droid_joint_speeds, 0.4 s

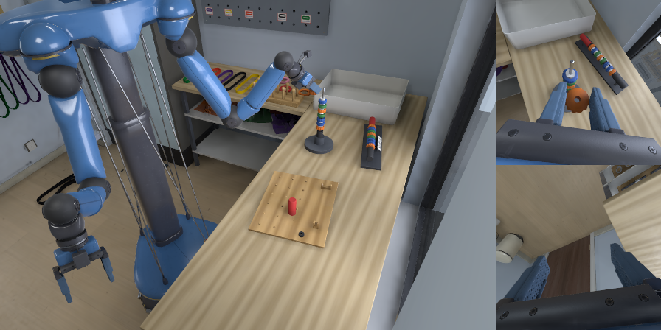R joints 23 20 110 0 -108 -23, 548 -417 241, 35 -15 -93, 3 99 -15, 94. L joints 50 20 123 -21 -102 -163, 349 661 345, 12 69 -71, 98 -18 0, 36. Torso joints 716. Base. Camera 1205 -366 1003, -62 47 -63, 64 77 -6

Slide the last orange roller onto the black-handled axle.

[0.00, 0.00, 0.00, 0.00, 0.00, 0.00, 0.00, 0.17, 0.15, -0.16, 0.12, 0.04, -0.10, 0.72, 0.000, 0.000, 0.000, 0.000]
